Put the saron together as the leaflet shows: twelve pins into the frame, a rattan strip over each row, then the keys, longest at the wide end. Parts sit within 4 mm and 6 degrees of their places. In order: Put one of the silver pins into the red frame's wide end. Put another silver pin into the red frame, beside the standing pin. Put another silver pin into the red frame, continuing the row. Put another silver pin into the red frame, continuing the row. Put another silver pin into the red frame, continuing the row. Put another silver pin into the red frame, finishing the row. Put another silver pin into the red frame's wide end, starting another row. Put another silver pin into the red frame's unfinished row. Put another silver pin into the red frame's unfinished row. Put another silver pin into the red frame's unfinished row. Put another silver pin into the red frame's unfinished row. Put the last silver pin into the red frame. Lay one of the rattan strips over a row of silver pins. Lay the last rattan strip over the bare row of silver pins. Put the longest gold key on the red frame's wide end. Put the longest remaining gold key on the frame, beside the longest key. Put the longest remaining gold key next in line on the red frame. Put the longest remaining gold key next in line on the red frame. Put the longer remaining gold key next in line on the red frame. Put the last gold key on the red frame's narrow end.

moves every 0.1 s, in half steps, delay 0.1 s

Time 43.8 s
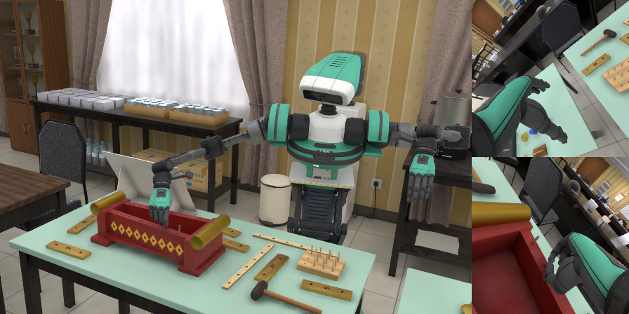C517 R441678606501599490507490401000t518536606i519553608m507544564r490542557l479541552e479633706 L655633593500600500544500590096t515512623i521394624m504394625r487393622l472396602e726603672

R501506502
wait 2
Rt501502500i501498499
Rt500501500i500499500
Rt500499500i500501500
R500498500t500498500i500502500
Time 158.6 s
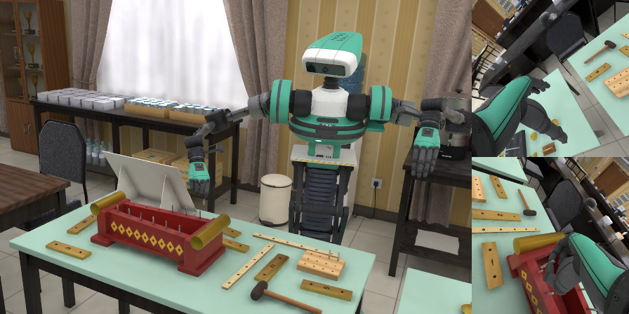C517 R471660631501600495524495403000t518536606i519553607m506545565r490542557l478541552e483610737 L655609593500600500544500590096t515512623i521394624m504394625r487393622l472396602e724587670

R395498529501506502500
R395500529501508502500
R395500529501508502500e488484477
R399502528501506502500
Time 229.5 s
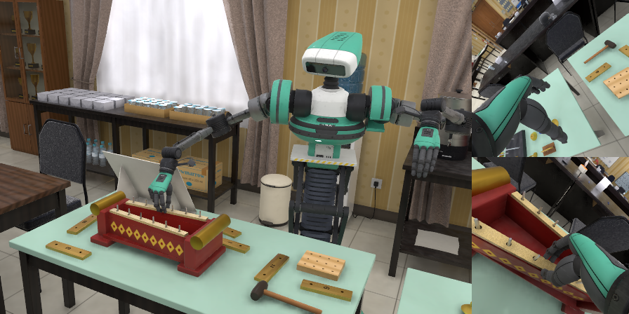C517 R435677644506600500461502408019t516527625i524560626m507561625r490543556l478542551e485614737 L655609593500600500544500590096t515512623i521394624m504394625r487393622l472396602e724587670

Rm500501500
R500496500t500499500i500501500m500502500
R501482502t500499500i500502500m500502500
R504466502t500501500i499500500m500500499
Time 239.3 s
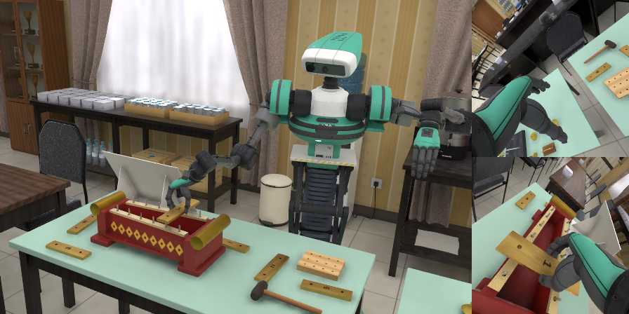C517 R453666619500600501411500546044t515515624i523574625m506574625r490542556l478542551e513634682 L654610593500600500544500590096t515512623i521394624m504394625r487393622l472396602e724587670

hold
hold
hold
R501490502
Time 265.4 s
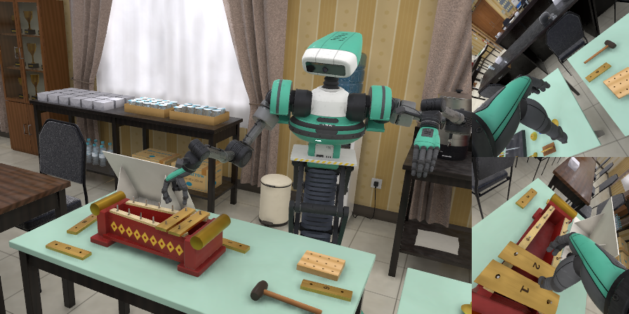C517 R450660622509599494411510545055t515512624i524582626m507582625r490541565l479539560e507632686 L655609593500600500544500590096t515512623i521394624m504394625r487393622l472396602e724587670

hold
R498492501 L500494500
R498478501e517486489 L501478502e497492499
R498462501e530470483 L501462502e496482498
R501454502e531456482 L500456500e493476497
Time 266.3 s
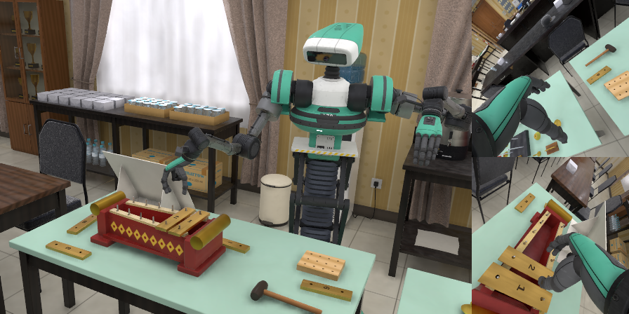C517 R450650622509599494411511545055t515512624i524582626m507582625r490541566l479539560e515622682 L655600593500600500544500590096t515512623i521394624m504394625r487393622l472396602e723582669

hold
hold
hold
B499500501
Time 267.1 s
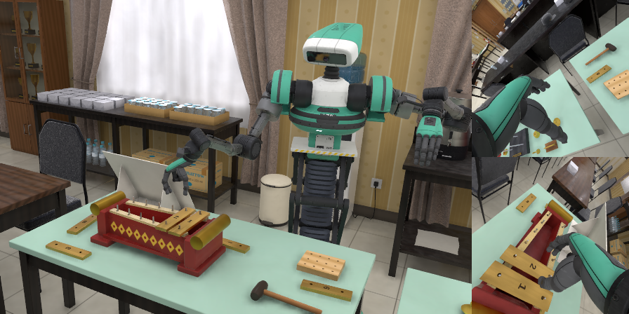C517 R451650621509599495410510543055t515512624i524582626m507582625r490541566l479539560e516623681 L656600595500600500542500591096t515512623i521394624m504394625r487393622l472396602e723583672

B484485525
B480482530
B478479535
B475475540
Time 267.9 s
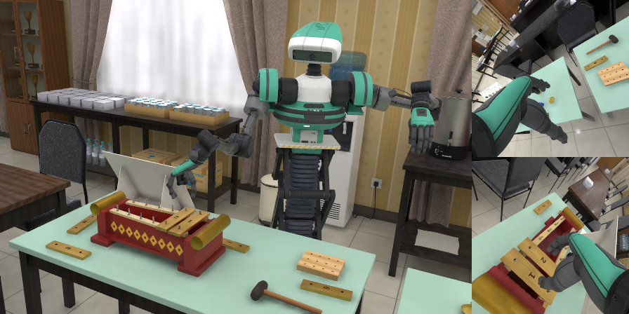C517 R458650612510599496403510523055t515512624i524582626m507582625r490541566l479539560e509623685 L664600631500600500522500598096t515512623i521394624m504394625r487393622l472396602e714583717

B464464558
B463463560
B462461562
B461460564
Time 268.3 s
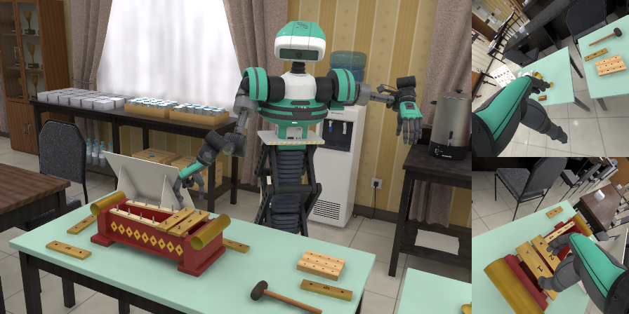C517 R465650607510599498401510506055t515512624i524582626m507582625r490541566l479539560e503623687 L665600661500600500505500600096t515512623i521394624m504394625r487393622l472396602e700583753

B460460565
B459459565
B459459565
B460459565
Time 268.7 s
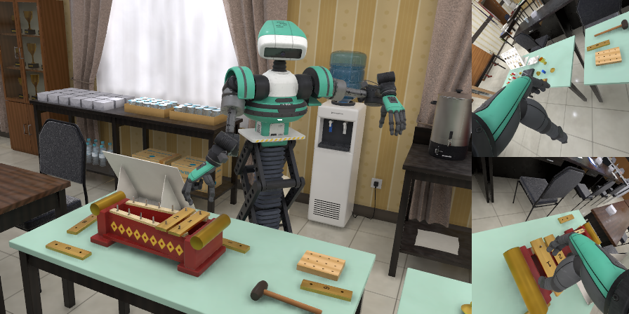C517 R475650602510599500401510487055t515512624i524582626m507582625r490541566l479539560e497623688 L660600694500600500485500599096t515512623i521394624m504394625r487393622l472396602e677583790

B461460565
B461460563
B462462561
B463463559
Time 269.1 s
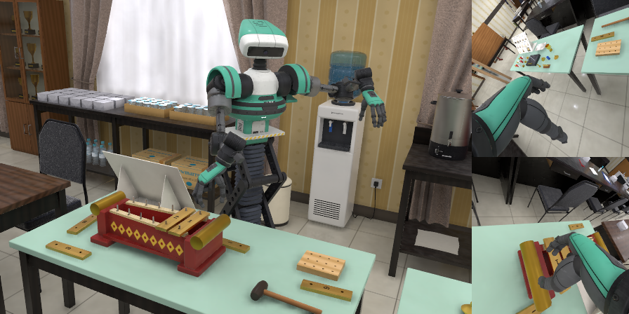C517 R484650599510599502406510468055t515512624i524582626m507582625r490541566l479539560e490623687 L649600724500600500467500594096t515512623i521394624m504394625r487393622l472396602e647583822

B465465557
B466466554
B468469551
B471471547
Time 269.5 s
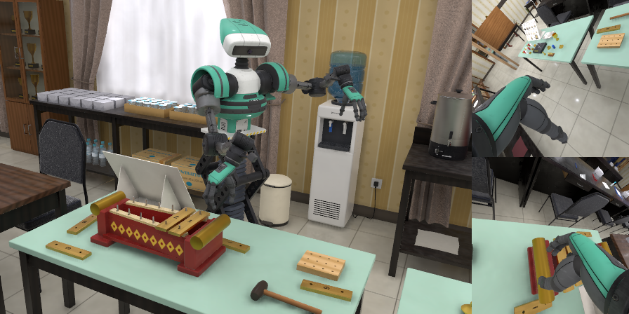C517 R493650598510599504412510453055t515512624i524582626m507582625r490541566l479539560e484623686 L634600749500600500452500588096t515512623i521394624m504394625r487393622l472396602e615583846

B474474542
B476476538
B478480534
B481483529
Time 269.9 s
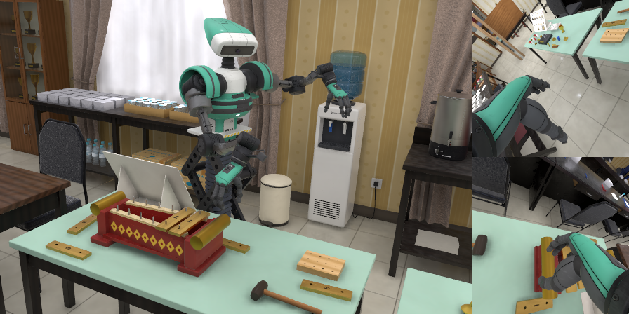C517 R500650598509599505419511443055t515512624i524582626m507582625r490541566l479539560e479623684 L621600765500600500441500581096t515512623i521394624m504394625r487393622l472396602e589583859

B485486523
B489489518
B492492513
B495495507
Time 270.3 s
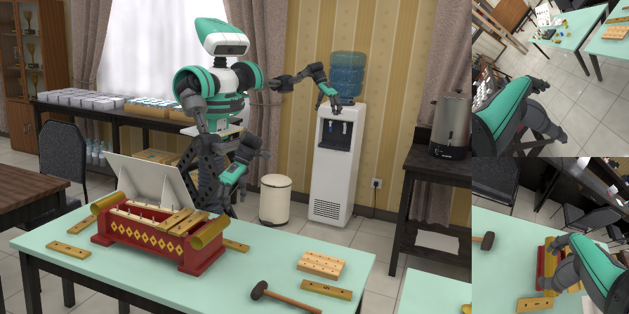C517 R503650599509599506423511438055t515512624i524582626m507582625r490541566l479539560e477623683 L614600773500600500436500577096t515512623i521394624m504394625r487393622l472396602e574583866

hold
hold
hold
E495505
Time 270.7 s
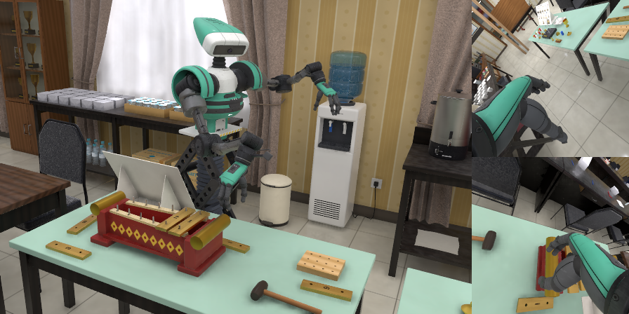C517 R504650598509599506423511437055t515512624i524582626m507582625r490541566l479539560e476623682 L613600774500600500436500576096t515512623i521394624m504394625r487393622l472396602e571583867

E480520
E461539
E454547
E465536
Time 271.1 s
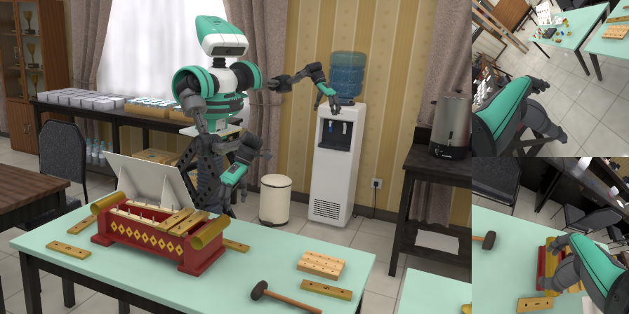C517 R504650598509599506423511437055t515512624i524582626m507582625r490541566l479539560e476623682 L613600774500600500436500576096t515512623i521394624m504394625r487393622l472396602e571583867

hold
hold
hold
hold
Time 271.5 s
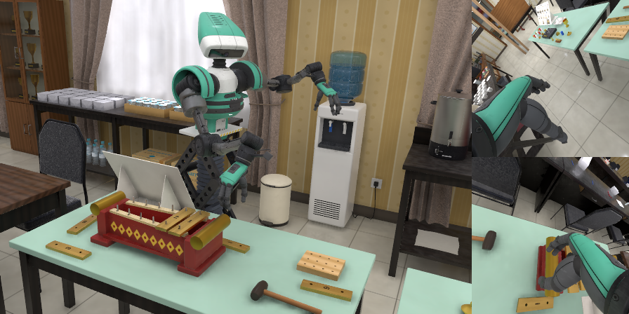C517 R504650598509599506423511437055t515512624i524582626m507582625r490541566l479539560e476623682 L613600774500600500436500576096t515512623i521394624m504394625r487393622l472396602e571583867

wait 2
R483504495t500503500i500498500m500497500
R464512487t500508500i500492500m500492500
R440520479499502502500t500512500i500488500m500488500
R423526472t500504500i500498500m500498500
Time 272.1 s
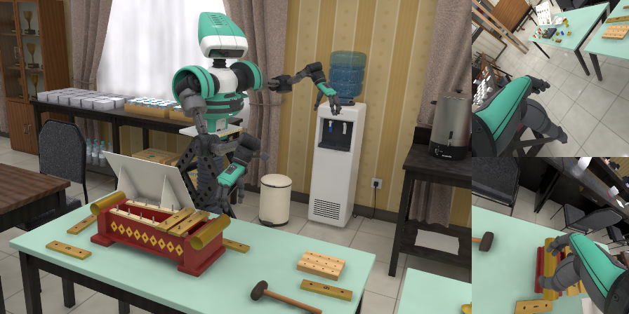C517 R500651597509599506423510437050t515514625i524579626m506579625r490541566l479539560e474624682 L613600774500600500436500576096t515512623i521394624m504394625r487393622l472396602e571583867

R410528466t501516497i499493498m500493498r500500498l500501498
R404530466499500502500t500502500i500496500m500497500r500500501l500501500
R403530468497502503500i500498500m500499500
R403530468t500511498i499492499m500494499r500500499l500500499
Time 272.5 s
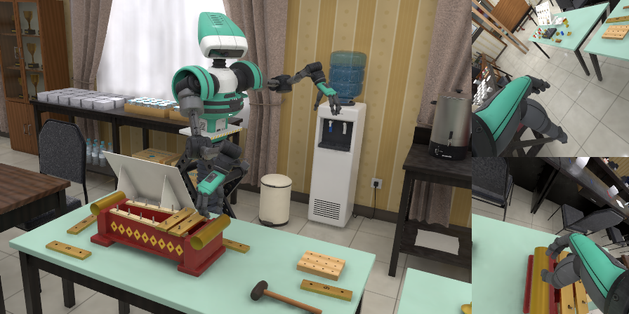C517 R482657590508600505423510438027t516528623i523570625m507570624r490541565l479539559e465626681 L613600774500600500436500576096t515512623i521394624m504394625r487393622l472396602e571583867

R401532471499502502500t500499501i500499500m500499501r500499500l500499500
R401532478498502504500t500507498i500495499m500496499r500500499l500500499
R401532482t499493501i501503501m500502501r500500501l500500501
R399532488497502503500
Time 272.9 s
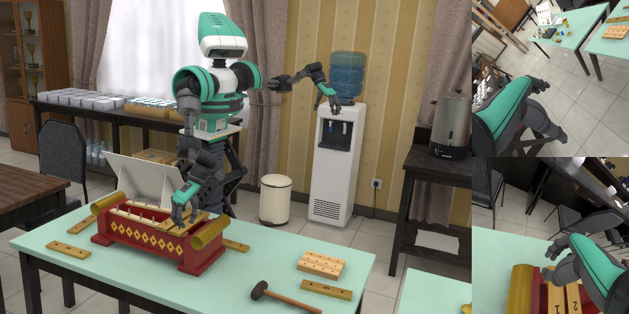C517 R461664584506600504421508439023t515529624i523567625m507568625r490540565l479539559e455626680 L613600774500600500436500576096t515512623i521394624m504394625r487393622l472396602e571583867

R398534496
R398534500499502502500
R400534505499502502500
R399532507498502504500
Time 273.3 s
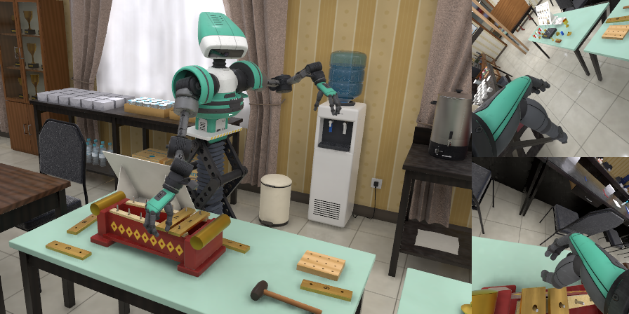C517 R439671583506600503421506439029t515525624i524569626m507569625r490540566l479539559e445628682 L613600774500600500436500576096t515512623i521394624m504394625r487393622l472396602e571583867

R399534512498502504500
R400534516
R401532523498502504500
R401532528
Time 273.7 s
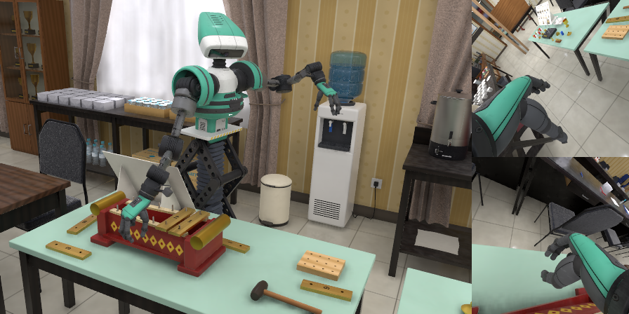C517 R418678585504600503420505440029t515525624i524569626m507569625r490540566l479539559e436628685 L613600774500600500436500576096t515512623i521394624m504394625r487393622l472396602e571583867

R404532533497502503500e454506531
R406532538
R408532544498502504500
R409532546
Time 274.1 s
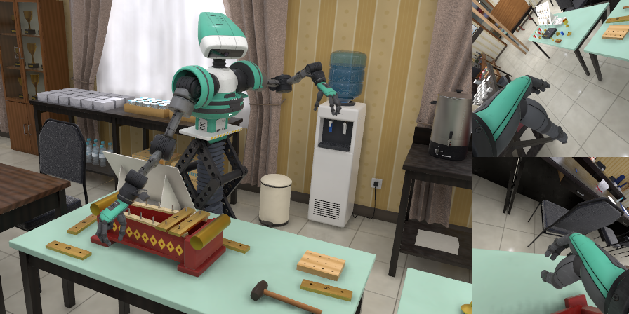C517 R397685592503600501419503441029t515525624i524569626m507569625r490540566l479539559e427630692 L613600774500600500436500576096t515512623i521394624m504394625r487393622l472396602e571583867

R410532549499502502500
R412532550499502502500
R416530545498502504500
R427528539
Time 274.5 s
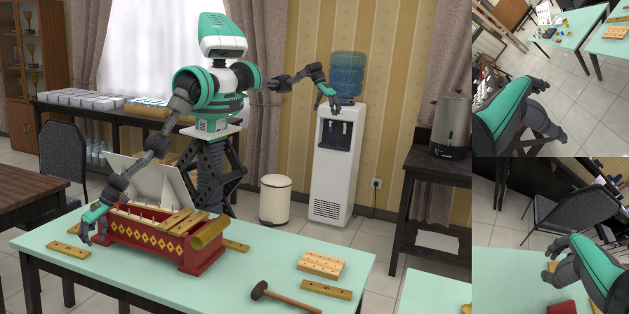C517 R378692602501600501419501442029t515525624i524569626m507569625r490540566l479539560e420630698 L613600774500600500436500576096t515512623i521394624m504394625r487393622l472396602e571583867

R452530525
R477530512
R492520503
hold
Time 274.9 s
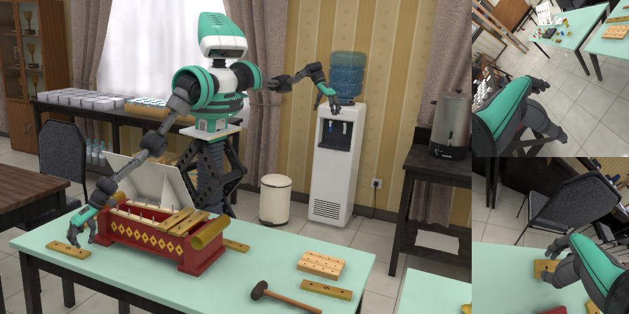C517 R367699608501600500418501442029t515525624i524569626m507569625r490540566l479539560e417629700 L613600774500600500436500576096t515512623i521394624m504394625r487393622l472396602e571583867

hold
hold
Rt505501500i500505500m500501500
Rt529515497i501519501m500513503r500499505l500500501
Rt548535485i502546492m500542502r498509535l499500516
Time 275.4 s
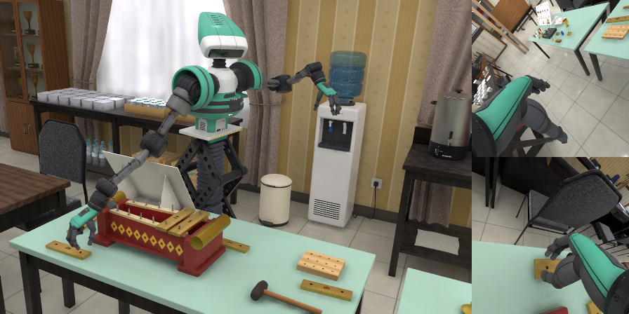C517 R366700608500600500418500442030t515525624i524570626m507569625r490540566l479539560e417629699 L613600774500600500436500576096t515512623i521394624m504394625r487393622l472396602e571583867

Rt547553469i502562477m499561493r493551554l493522540
Rt520560457i501550474m498567475r493595532l482565536
Rt493549462r495589501l482580509
Rt487526479i500511490r498556478l485560487
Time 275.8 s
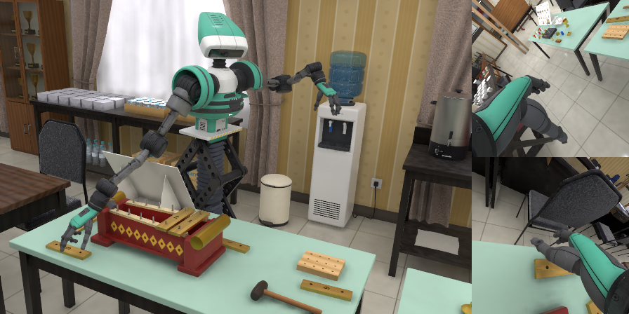C517 R366700608500600500418500442041t572575596i526631608m506632620r484587622l473561600e417629699 L613600774500600500436500576096t515512623i521394624m504394625r487393622l472396602e571583867

Rt492508495i499501500m499503496l496520489
Rt498493507i494478518m499479514r500498502l498504496
Rt494479513i491445529m499431519r502457519l502481511
Rt483465511i492419522m501402488r505412503l511441508
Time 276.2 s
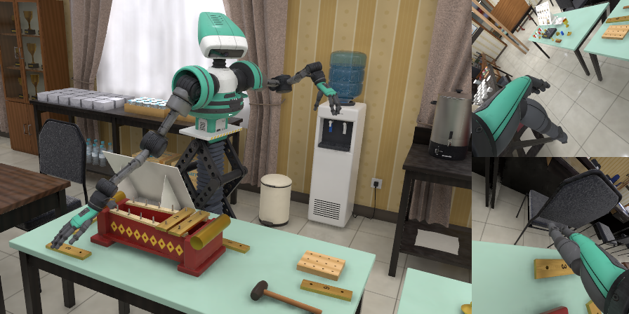C517 R366700608500600500418500442027t559600578i524636605m504646609r483641602l459618590e417629699 L613600774500600500436500576096t515512623i521394624m504394625r487393622l472396602e571583867

Rt471457500i497430507m502419459r507412464l518424481
Rt472463493i500458497m503461456r506445447l515443460
Rt481477493r503484461l510478465
Rm500498493
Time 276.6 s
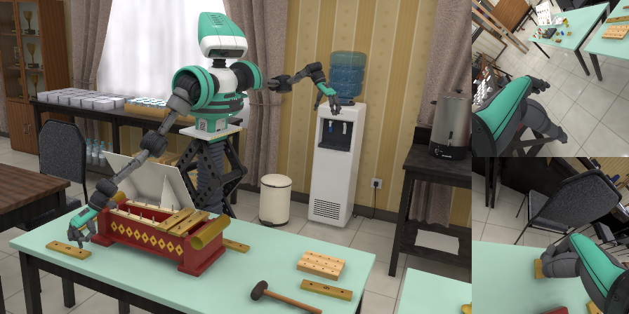C517 R366700608500600500418500442000t532556585i517552626m506545585r490542580l475541578e417629699 L613600774500600500436500576096t515512623i521394624m504394625r487393622l472396602e571583867

Rt494497496i500498499m500500495l501500495
R497502501l500501496
R495504502m500500497
R492506503t499500499i500502501
